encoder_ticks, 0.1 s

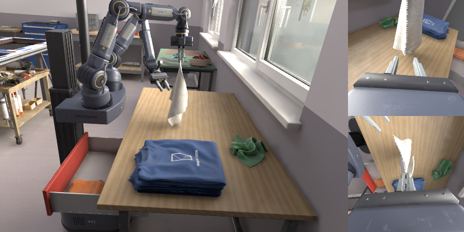R joints -56 40 -47 67 -1 90 -74, 492 -79 1170, 3 -18 -98, 100 -2 3, 3. L joints -2 31 -10 134 107 44 -172, 416 56 966, 45 -76 -46, -86 -51 0, 41. Torso joints 541. Base. Camera 425 -1348 1421, 4 91 -41, 100 -1 7
1410,2507,1512,2807,2034,3072,1207,3,2026,2405,1936,3572,3270,2549,94,41,541,0,0,2048

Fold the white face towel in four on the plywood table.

1411,2507,1512,2808,2034,3071,1207,1,1900,2438,1820,3579,3342,2609,87,41,541,0,0,2048
